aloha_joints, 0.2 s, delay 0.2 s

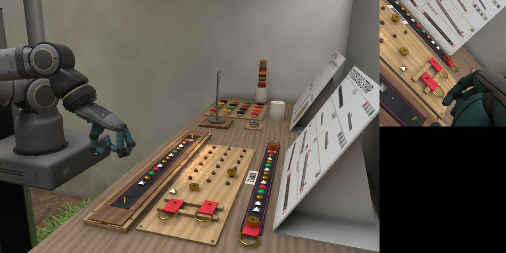R joints 108 76 105 117 -78 60 13, 426 -200 888, 0 1 -100, 100 2 0, 16, tips 14 19 90, 14 59 92, 6 37 62. Torso joints 433. Base. Camera 778 -741 1140, -32 91 -28, 94 33 1
[1.886, 1.321, 1.839, 2.043, -1.355, 1.054, 0.224, 0.20, 0.014, 0.019, 0.090, 0.014, 0.059, 0.092, 0.006, 0.037, 0.062, 0.433, 0.000, 0.000, 0.000]

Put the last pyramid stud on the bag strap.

[1.841, 1.349, 1.818, 2.012, -1.339, 1.051, 0.132, 0.20, 0.014, 0.019, 0.090, 0.013, 0.059, 0.092, 0.006, 0.037, 0.061, 0.433, 0.000, 0.000, 0.000]
